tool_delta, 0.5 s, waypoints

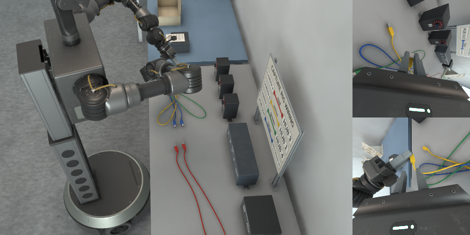R -34 1189 1279, 42 55 72, 24 70 -68, 25. L 23 1221 1341, 62 70 -35, 34 -64 -69, 13. Base. Camera 2139, 0 78 63, 100 0 0

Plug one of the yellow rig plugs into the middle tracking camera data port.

R499496520502500501500 L492503484487497503487 B500500500
